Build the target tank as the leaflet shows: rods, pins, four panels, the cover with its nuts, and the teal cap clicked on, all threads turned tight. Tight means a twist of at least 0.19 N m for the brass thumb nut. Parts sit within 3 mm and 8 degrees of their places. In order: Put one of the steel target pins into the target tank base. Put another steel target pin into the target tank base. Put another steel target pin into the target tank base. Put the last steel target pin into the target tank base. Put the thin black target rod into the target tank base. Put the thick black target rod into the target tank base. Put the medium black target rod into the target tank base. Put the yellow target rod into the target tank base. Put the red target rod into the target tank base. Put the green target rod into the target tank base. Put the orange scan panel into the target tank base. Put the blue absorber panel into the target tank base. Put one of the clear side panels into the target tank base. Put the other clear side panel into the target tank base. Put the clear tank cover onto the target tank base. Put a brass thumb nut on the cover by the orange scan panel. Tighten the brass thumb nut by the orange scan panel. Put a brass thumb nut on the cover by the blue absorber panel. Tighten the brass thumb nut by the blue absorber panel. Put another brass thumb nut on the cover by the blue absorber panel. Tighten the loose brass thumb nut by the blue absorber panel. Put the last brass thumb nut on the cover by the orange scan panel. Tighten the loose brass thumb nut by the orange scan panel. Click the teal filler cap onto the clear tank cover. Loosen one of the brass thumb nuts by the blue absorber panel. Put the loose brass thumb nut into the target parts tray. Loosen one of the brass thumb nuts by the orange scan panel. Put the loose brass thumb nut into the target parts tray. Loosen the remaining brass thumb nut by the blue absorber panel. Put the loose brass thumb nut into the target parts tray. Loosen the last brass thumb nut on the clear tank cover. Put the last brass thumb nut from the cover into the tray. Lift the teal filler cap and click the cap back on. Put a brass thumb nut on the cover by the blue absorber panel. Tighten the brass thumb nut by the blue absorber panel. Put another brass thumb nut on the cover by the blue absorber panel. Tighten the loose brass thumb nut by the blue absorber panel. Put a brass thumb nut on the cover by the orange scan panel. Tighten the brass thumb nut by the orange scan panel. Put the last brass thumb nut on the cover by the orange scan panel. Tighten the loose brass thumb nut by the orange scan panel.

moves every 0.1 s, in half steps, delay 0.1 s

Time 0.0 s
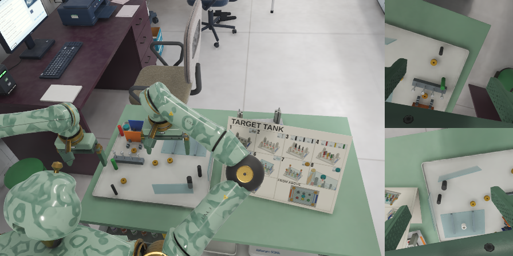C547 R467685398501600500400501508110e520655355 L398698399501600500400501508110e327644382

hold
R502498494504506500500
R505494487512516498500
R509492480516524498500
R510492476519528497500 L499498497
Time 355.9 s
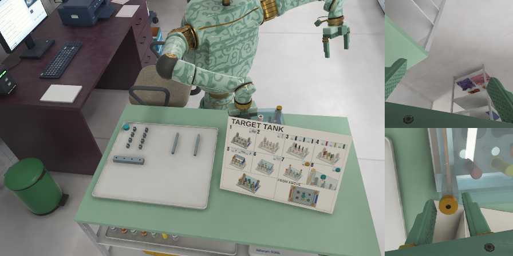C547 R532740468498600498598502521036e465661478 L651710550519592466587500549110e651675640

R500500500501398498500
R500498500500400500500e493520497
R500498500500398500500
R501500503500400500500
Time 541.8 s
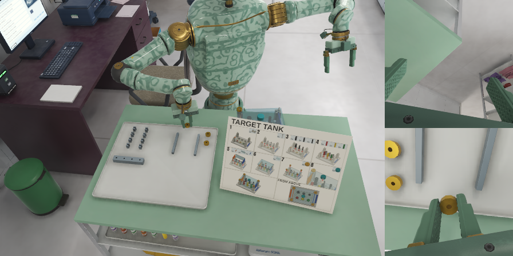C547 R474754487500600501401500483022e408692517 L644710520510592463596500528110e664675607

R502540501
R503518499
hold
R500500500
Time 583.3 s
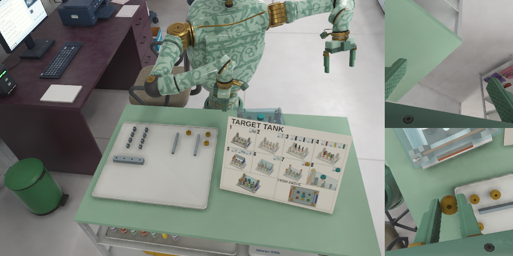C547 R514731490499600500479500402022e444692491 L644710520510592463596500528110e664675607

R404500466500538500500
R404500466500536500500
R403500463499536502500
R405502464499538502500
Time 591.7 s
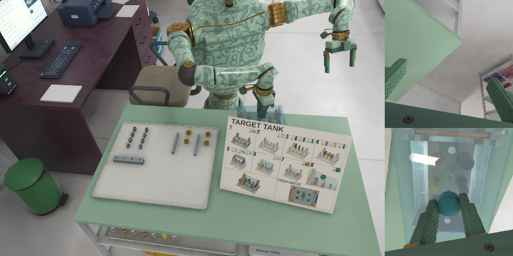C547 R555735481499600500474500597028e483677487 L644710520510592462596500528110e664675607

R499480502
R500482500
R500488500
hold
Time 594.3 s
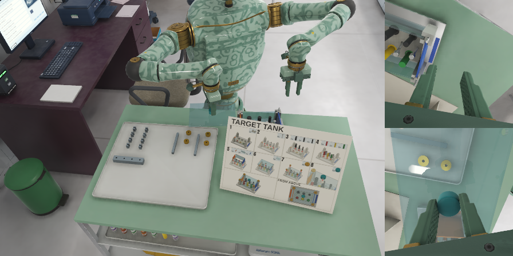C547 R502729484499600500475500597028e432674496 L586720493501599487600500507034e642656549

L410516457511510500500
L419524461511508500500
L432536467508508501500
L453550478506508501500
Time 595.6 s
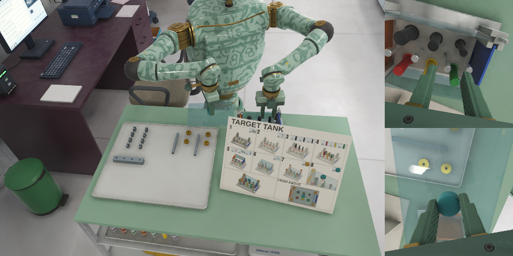C547 R501729484498600500475500597028e430674496 L561738482500600500600500496034e617667527

L492526499501502503500
L494526499
L497524501
L498520499
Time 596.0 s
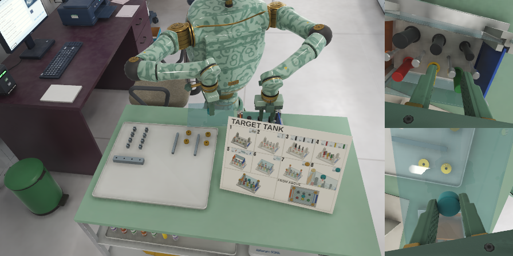C547 R501729484498600500475500597028e430674496 L560743481499600501600501496034e616671526

L499516502
L499514502
hold
hold
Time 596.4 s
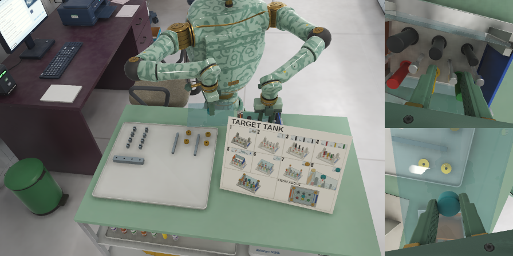C547 R501729484498600500475500597028e430674496 L559747481499600500600501496034e615673525

hold
L502498501500500500466
hold
hold
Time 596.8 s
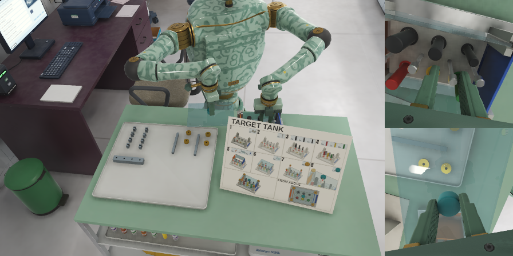C547 R501729484498600500475500597028e430674496 L560747481499600500600501496012e615674525

L499500502
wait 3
L499500502498500499500
L498500504494500499500
L500500504492500499500
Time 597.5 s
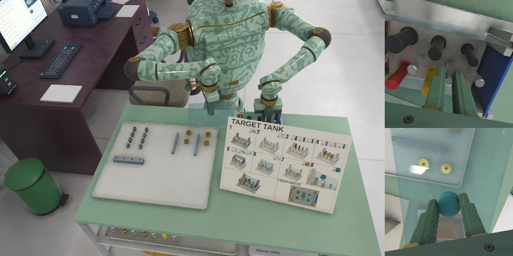C547 R501729484498600500475500597028e430674496 L559747481499600500600501496011e615673525

L500500504494500499500
L500500504494500499500
L500500504493500501500
L500500504496500500500
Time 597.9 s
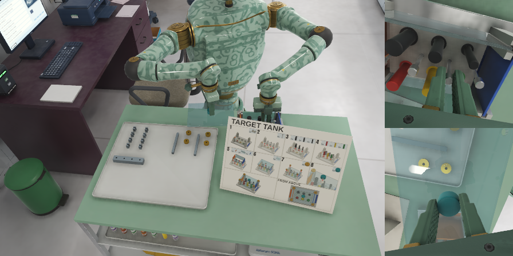C547 R501729484498600500475500597028e430675496 L559747482500600494600500496011e617673526

L500500504496500500500
hold
hold
hold
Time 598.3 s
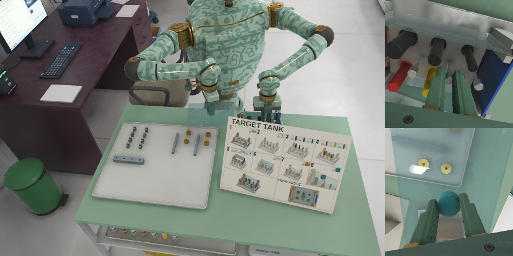C547 R501729484498600500475500597028e430675496 L559747482499600490600500496011e618672527

hold
L502500501500500500515
hold
hold
L500498500
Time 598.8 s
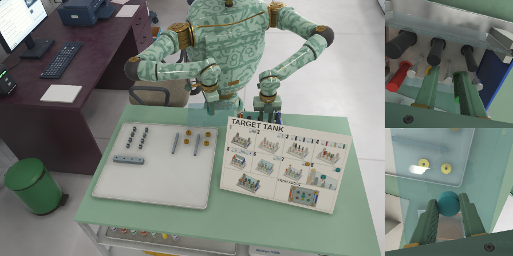C547 R501729484498600500475500597028e430674496 L560748482499600490600500496026e618672527

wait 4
L499498502
hold
L499498502
hold
hold
L499486502
L499474502
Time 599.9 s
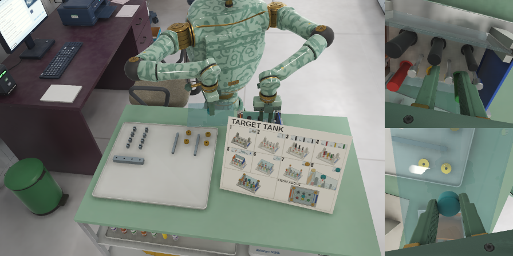C547 R501729484498600500475500597028e430674496 L559747482499600490600500496026e618672527

L499466502
L499460502
L500442500
L500426500500498500540
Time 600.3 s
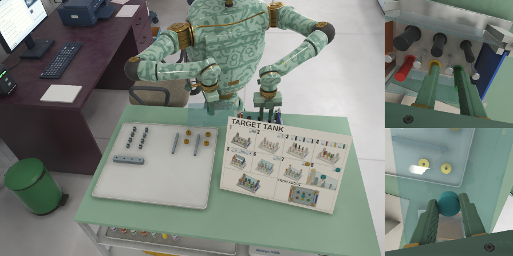C547 R501729484498600500475500597028e430674496 L559741482499600490600500496026e619668528

L502412501496496498540
L503406503494492499540
L518408510493492501540
R502498501 L538420518493492501534
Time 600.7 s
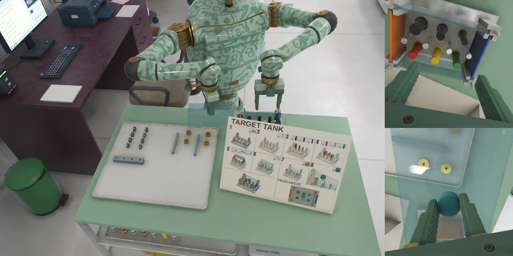C547 R501729484498600500475500597028e430674496 L560723482500599488600500499076e619657531

R514498502 L562446529494492499500
R530496502 L579470538494492499500
R548496499 L589490542494492499500
R566496498 L590498543494490499500
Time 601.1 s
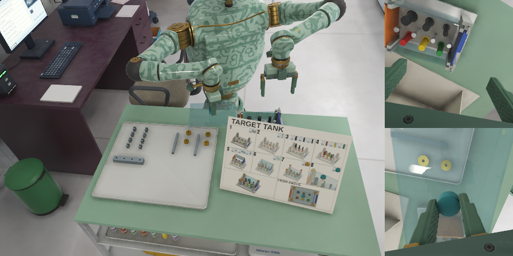C547 R504729484498600500474500597028e433674495 L572710487501598482600500505110e630649541

R577498498 L589500542492490499500
R580498497 L590502543494492499500
R581496498 L590502543494492499500
R581496498 L589502542494492498500
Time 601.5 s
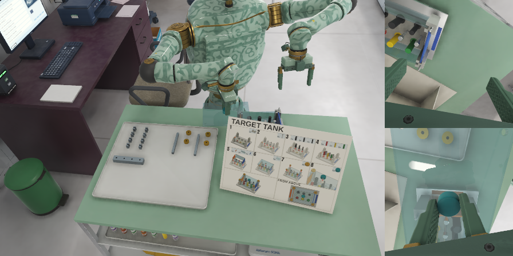C547 R519729483498600500474500597028e448673489 L591710496502597476599501511110e646651557

R580496497e580506486 L588502544494492498500
R580496497501500498500e576508491 L589500542493492497500
R581498498 L590500543492490499500
R580498497 L589502542494490499500
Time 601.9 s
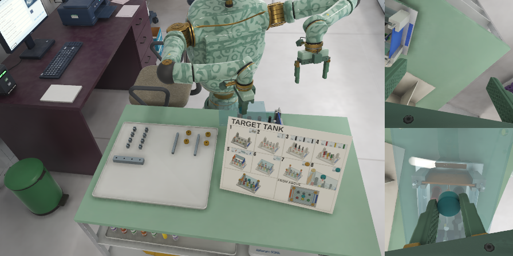C547 R537729482498600500474499597028e466673486 L610709505505596471599501517110e657658575

R570498499 L589502542494492498500
R555500498 L587500541493492497500
R536506498 L583498540493492497500
R520512500 L576500537494492498500
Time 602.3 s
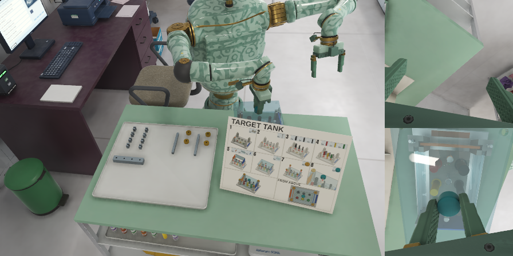C547 R552729482498600500475500597028e481673486 L630710514507594466597501523110e663668595

R506510501 L556500526496494498500
L536500518499496497500
R498498499 L518498510499498497500
hold
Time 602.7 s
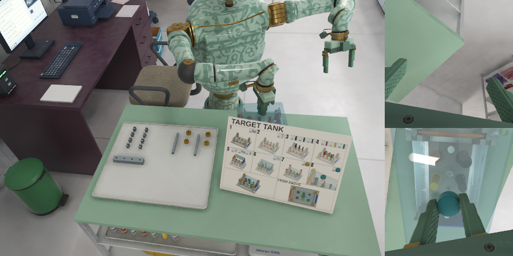C547 R555731481498600500474500597028e483675487 L643710520510592463596501527110e664675606

hold
hold
R499504502
R499512502
R499514502
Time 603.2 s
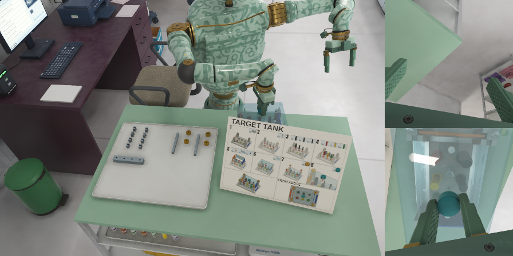C547 R555732481499600500475500597028e483675487 L644709520510592463596500528110e664675607

R499512502
R499510502
R499508502
R500504500
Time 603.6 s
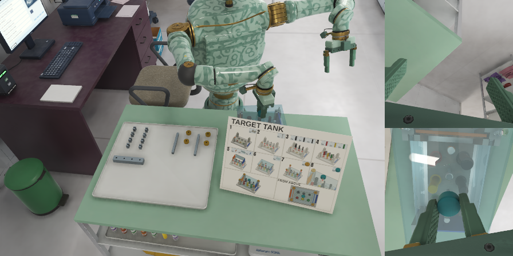C547 R555735482499600500475500597028e483678487 L644709520510592463596500528110e664675607

hold
hold
hold
R497506501
R497514501
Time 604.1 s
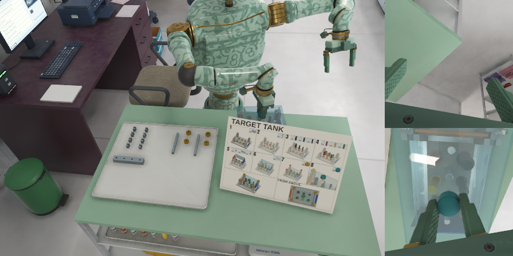C547 R555736481498600500475500597028e483678487 L644709520510592463596500528110e664675607

R499516502
R500512500500500500515
R499506502
R499500502
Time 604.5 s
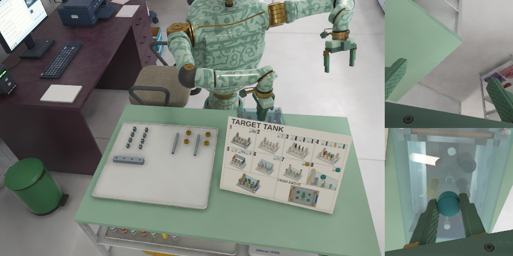C547 R555739481498600500474500597032e483680487 L644709520510592463596500528110e664675607

hold
R500496500500500500496
R499486502
R495474502500498500500
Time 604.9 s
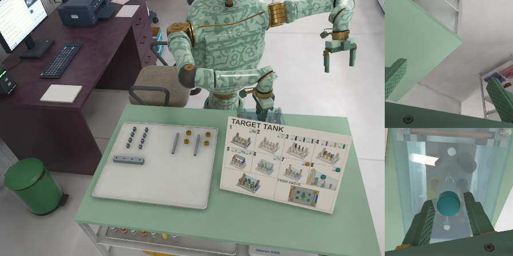C547 R555739481498600500474500597039e483680487 L644709520510592463596500528110e664675607

R482470501498494499500
R466472503498488499500
R444482504500482500500
R424494505500478500500
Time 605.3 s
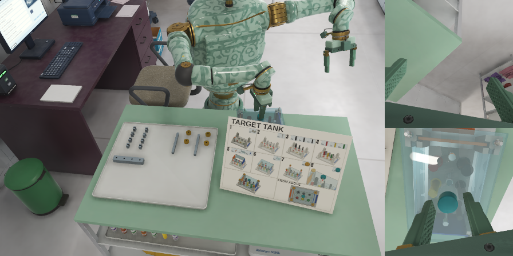C547 R551734482499600499470501595039e479677486 L644709520510592462596500528110e664675607

R410500507500476500500
R401500508500474500500
R397500508502472501500
R397500508501472503500
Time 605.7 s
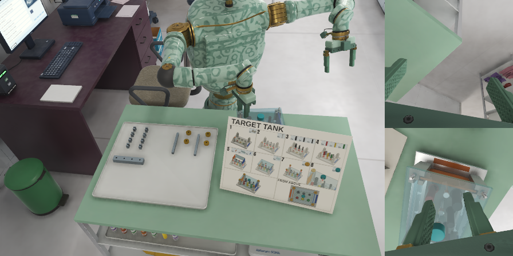C547 R533733483500600499454501589039e460678486 L644709520510592462596501528110e664675607

R397500508499472502500
R395502507499472502500 L500500500
R395502507502472501500
R395500507502472501500
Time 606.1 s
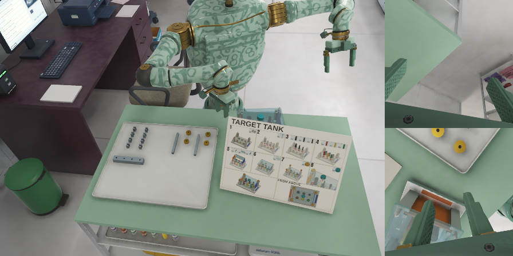C547 R510733485500600499436501577039e438680492 L644709520510592462596501528110e664675607

R397500508499472502500
R397502508499472502500
R404506507501472503500
R415516505501474503500
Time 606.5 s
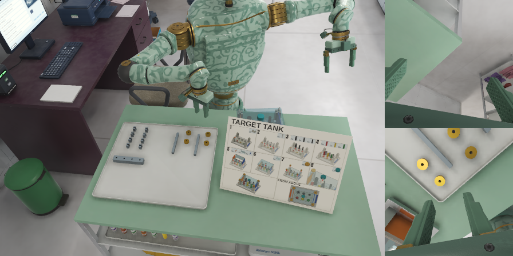C547 R489733486501600499422501562039e418682505 L644710520510592462596501528110e664675607

R438534504500478500500
R460552502500482500500
R480558500499484502500
R494556499499484502500
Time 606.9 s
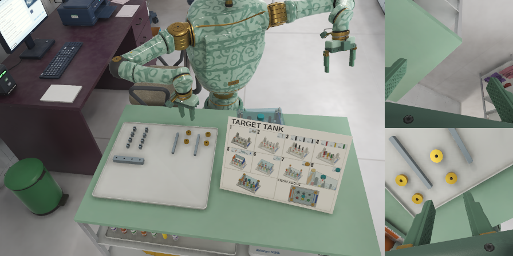C547 R475740487501600500412501548039e408685516 L643709520510592462596500528110e664675607

R500554500500484500500
R500552500500486500500
R500544500500490500500
R500534500
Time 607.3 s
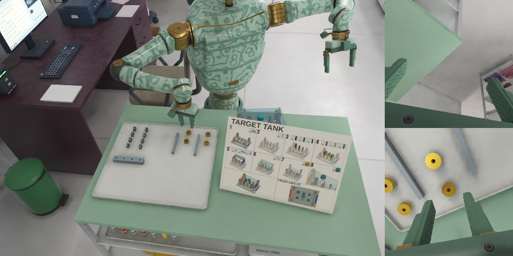C547 R474752487500600500407500537039e408689516 L643710520510592463596500528110e664675607

R499518502498498499500
R499504502
hold
hold
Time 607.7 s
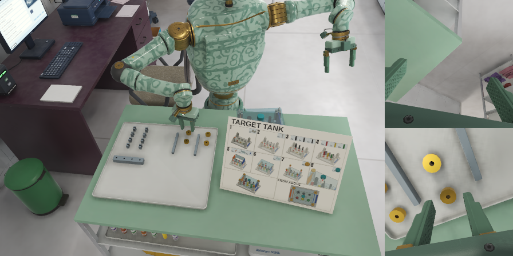C547 R474757487500600500406500534039e408691517 L643710520510592463596500528110e664675607

hold
hold
R500516500
R502534501
R502534501
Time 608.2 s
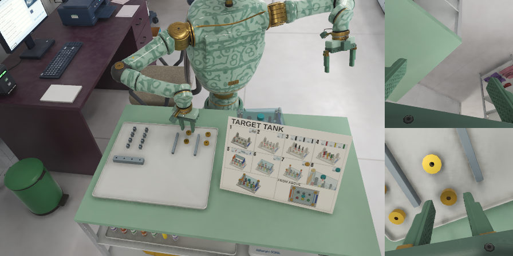C547 R474760487500600500406500535039e408692517 L643710520510592462596500528110e664675607

R500524500
R499512502
hold
hold
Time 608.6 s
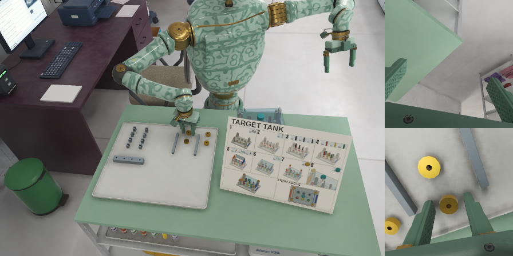C547 R474764487500600500406500535039e409694516 L643710520510592463596500528110e664675607

R500500500500500500460
hold
hold
hold
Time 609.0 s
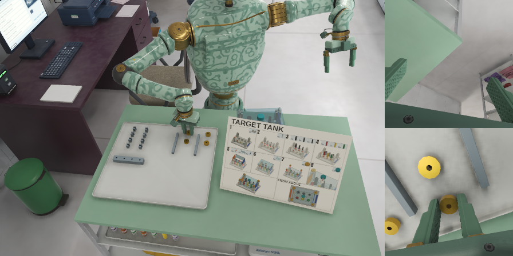C547 R474764487500600500406500535024e409694516 L643710520510592463596500528110e664675607

R499496502
R499484502
R500466500500498500500
R499442502500492500500
R499424502500484500500
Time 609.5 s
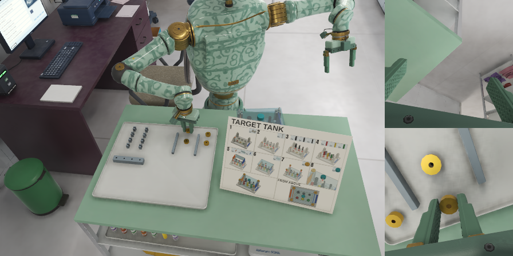C547 R474759487500600500406500533024e409692516 L643710520510592463596500528110e664675607

R499416502502474501500
R502414501502466501500
R507416503502462501500
R518418503499462502500
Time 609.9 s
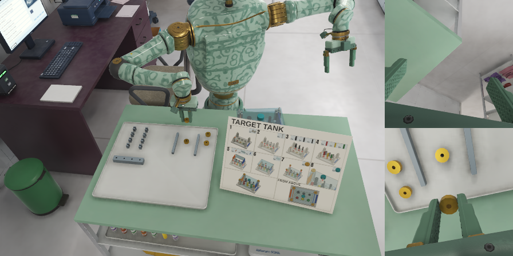C547 R474741487500600500401500513024e408687517 L643710520510592463596500528110e664675607

R542434505499462502500
R563454505502462501500
R578476505502462501500
R586492508500462500500
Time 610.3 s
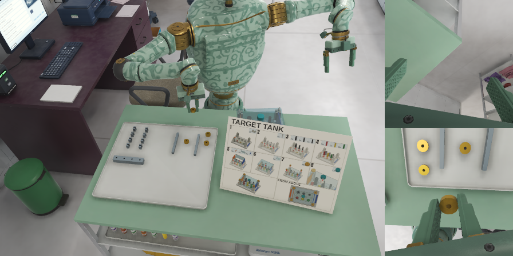C547 R484729488499600500401500485024e414683509 L643710520511592463596500528110e664675607

R587498509500464500500
R586498508500464500500
R586498508501462498500
R586498508499462497500
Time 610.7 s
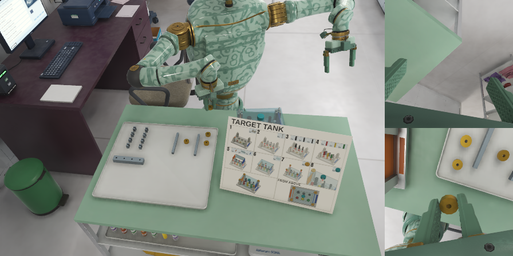C547 R503728489498600501409499458024e430684496 L643710520511592463596500528110e664675607

R586498506499464497500
R586500506498464499500
R587500509498462499500
R587498509501462498500
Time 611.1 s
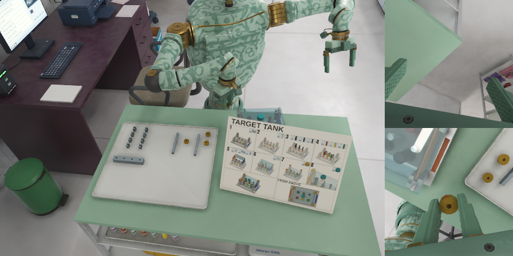C547 R522728491498600500424499435024e449685488 L643710520511592463596500528110e664675607

R586498506501464498500
R586500506499464497500
R586500508498464499500
R586498506498464499500
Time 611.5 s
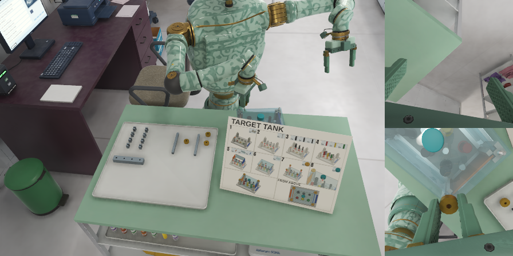C547 R541728492498600500445499416024e468687486 L644710520511592463596500528110e664675607

R586498506499462497500
R586500506499462497500e586522517
R586500506499464497500e588522522
R585500506499468497500e584516527
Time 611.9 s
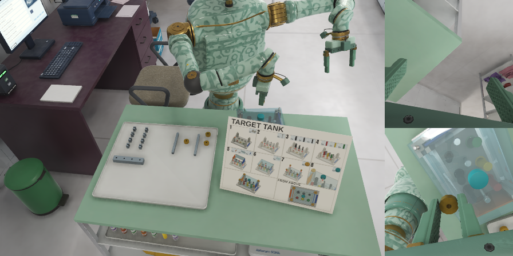C547 R559728494498600500470499404024e488689488 L644710520511592463596500528110e664675607

R578500505499480497500e576508530
R568500505e565504530
R546506504e547508522
R525514502
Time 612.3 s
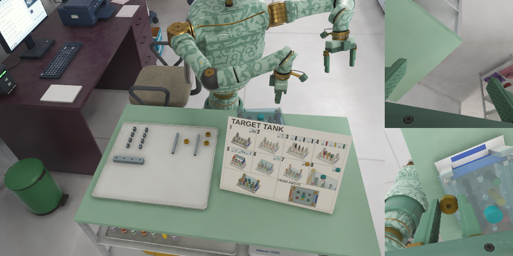C547 R575728495498600500483499402024e505691494 L644710520511592463596500528110e664675607

R510510498
R503502499500500500500
hold
R497500501
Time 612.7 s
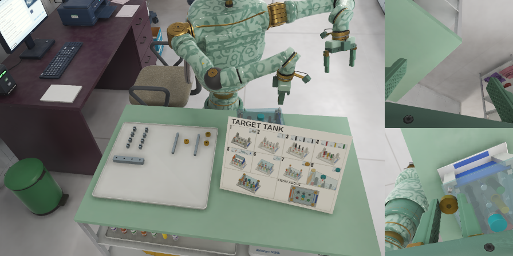C547 R578730495499600499482499402024e508692496 L643710520510592463596500528110e664675607

hold
hold
R500498500
hold
R500506500
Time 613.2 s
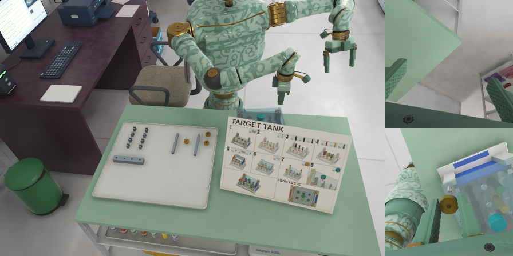C547 R578730495498600499482499402024e508692496 L644710520510592463596500528110e664675607

R498520499
R498530499
R500534500503500499500
R500530500
